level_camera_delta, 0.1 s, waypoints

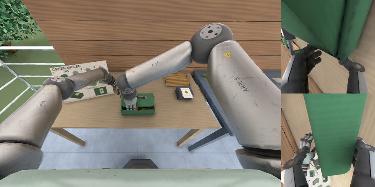R -65 530 404, -5 87 48, 2 49 -87, 107, tips 0 -64 145, 23 62 148, 0 61 147, -23 62 148. L -100 633 554, 66 75 0, -75 66 0, 36, tips 0 28 144, 23 -26 147, 0 -26 146, -23 -26 146. Base. Head 0 49. Camera 1461, 0 75 66, 100 0 0

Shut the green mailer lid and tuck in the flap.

R501477455480500499502t500500500i500500500m500502500r500501499 L500500500501500500499t500500500i500500500m500501500r500500500 B500500500 E496503
